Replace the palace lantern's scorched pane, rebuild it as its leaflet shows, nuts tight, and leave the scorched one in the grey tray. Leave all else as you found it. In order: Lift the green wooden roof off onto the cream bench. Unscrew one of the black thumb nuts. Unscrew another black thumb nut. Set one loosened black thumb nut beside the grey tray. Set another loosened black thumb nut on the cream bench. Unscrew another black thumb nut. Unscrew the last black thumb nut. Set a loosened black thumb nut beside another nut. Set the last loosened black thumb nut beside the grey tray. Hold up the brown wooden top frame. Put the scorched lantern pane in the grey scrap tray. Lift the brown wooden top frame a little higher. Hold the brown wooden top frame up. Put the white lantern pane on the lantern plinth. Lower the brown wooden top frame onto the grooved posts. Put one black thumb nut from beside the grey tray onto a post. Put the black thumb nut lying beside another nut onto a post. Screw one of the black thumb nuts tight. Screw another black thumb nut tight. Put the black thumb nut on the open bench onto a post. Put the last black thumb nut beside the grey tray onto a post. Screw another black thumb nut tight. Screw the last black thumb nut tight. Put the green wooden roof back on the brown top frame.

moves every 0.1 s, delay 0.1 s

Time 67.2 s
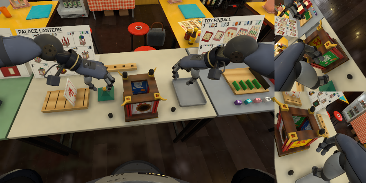C556 R544608343500600500428500569038t515521624i524573625m506573625r490540566l479539559e627564281 L467609334499600500400499496037t515479624i524427625m507427625r490460566l478460559e380542292 E500556

R459500533499519500500 L530498541499522500500
R458501531500519500500 L529502540500520500500e546508541
R458501528501519500500 L528501537501519500500e548508536
R465501523501516500500 L525500530501517500500e544508528
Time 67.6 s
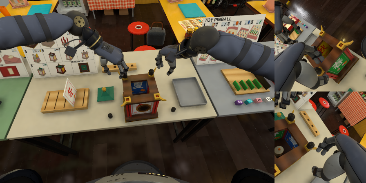C556 R525608356500600499451501587038t515521624i524573625m506573625r490540566l479539559e610567299 L480608350499600499404500528037t515479624i524427625m507427625r490460566l478460559e400546309 E500556

R475501518501511500500 L518501522500512500500
R486501511500507500500 L510501514501507500500
R494501503 L504500505
hold
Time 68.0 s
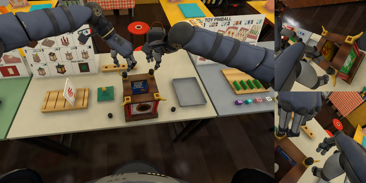C556 R518608361500600499462501592038t515521624i524573625m506573625r490540566l479539559e601568305 L485608357500600500408500540037t515479624i524427625m507427625r490460566l478460559e410548314 E500556

hold
R500501500501500500500 L500501500500500500500
R500507501500505500500 L500507501500505500500
R500514501500511500500 L500514500500511500500
